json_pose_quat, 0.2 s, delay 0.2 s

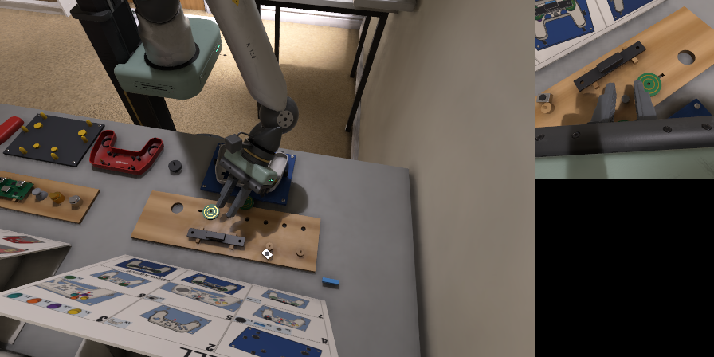R 341 -462 48, -37 -64 -67, -87 50 0, 22. Base. Camera 489 -742 615, -11 54 -83, 98 20 0
{"arm": {"position": [0.341, -0.462, 0.048], "rotation": [0.350, 0.457, -0.792, 0.203], "gripper": 0.022}, "base": [0.000, 0.000, 0.000]}

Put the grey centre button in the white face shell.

{"arm": {"position": [0.342, -0.462, 0.028]}}
